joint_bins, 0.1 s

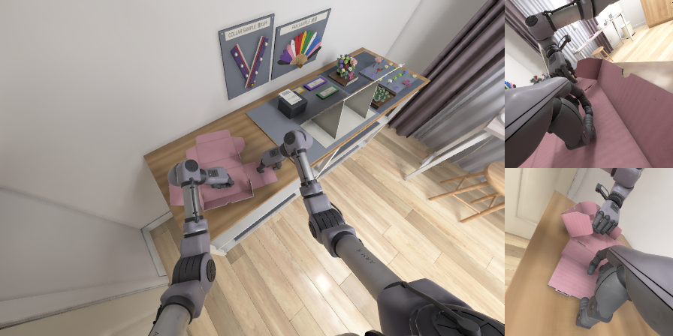R joints 32 8 76 50 -98 -73, 566 -213 782, 2 9 -100, 16 98 10, 27, tips 15 16 109, 23 73 110, 5 44 74, -11 40 66, -27 37 59. L joints 33 -15 69 37 -95 -78, 549 -7 781, 0 -22 -98, 4 98 -22, 0, tips 17 -40 106, 21 -51 109, 5 -44 68, -12 -41 60, -27 -39 55. Torso joints 555. Base. Camera 223 -21 1491, 47 -16 -87, -32 -95 0

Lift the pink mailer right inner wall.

128 128 133 130 126 132 41 128 128 128 128 128 128 128 128 128 128 128 128 128 128 128 128 128 128 128 128 128 0 128 128 128 128 128 128 128 128 128 128 128 128 128 128 128 128 128 128 128
